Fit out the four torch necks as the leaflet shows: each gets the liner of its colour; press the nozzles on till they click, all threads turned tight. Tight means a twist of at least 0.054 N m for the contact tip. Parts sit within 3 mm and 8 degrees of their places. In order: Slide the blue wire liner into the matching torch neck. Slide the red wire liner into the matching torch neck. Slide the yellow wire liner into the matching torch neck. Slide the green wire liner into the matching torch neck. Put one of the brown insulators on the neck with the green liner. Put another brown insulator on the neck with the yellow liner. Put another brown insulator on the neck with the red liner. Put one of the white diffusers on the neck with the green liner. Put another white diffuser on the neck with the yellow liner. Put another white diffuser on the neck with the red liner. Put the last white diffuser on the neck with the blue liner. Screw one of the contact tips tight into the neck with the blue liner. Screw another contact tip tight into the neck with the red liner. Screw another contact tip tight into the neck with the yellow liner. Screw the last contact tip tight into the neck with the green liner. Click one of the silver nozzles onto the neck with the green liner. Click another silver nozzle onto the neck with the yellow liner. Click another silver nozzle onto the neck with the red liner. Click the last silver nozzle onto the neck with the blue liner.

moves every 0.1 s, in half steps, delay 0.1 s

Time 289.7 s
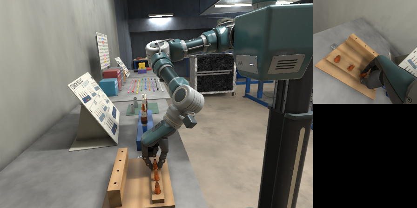C516 R497587381500600500400500492001t515535625i515560626m507543574r490540566l479539560e503508458

Rt501508497i501493497m500500497r500500497l500500498
R502492500i501494498l501500497
R502480500m500500497r500500497
R501458510500498500500m500500497r500500497l501501497
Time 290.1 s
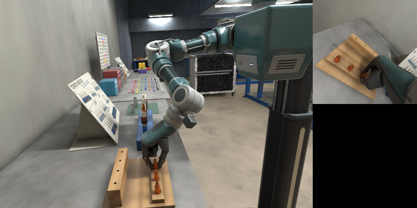C516 R497586381500600500400500492000t515536624i516559625m507543571r490540564l479539558e503507458

R498438528500496500500m500500497r500500497
R493420550500492500500m500500497r500500497l500500498
R489410565500488500500m500500497r500501497l500500498
R488406573500484500500
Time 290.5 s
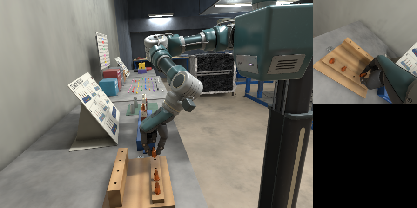C516 R497575386500600500401500490000t515536624i516559625m507543568r490540560l479540555e501499465

R490406577500482500500m500501498l500501499
R489408579500480500500
R487410581500480500500i501493498m500501499r500501499l500501499
R487416585502480498500
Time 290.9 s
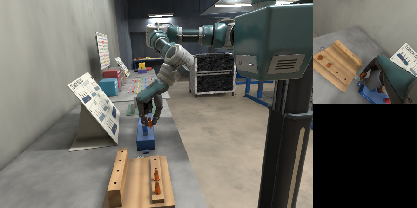C516 R494557402499600499403499478001t515536624i516559625m507544565r490541558l478540553e502485486

R486422589502480498500
R485440595500480500500
R483466599500482500500
R482492605500484500500
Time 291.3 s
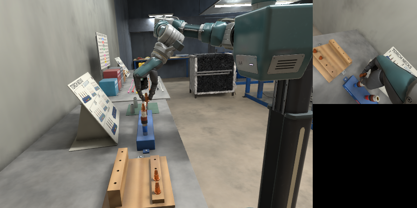C516 R490541420500600500407500464001t515536624i516559625m507545565r490541558l478541552e512477511

R479512608500484500500
R482526605500486500500
R486536591502488500500
R489538565502492500500
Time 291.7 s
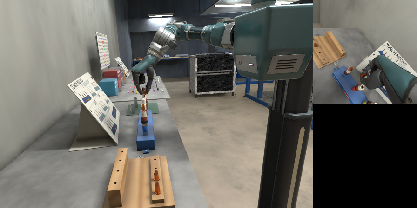C516 R486542442500600499411500454001t515536624i516559625m507545565r490541558l478541552e528481533

R495534534
R498524512500498500500
R502516502
hold
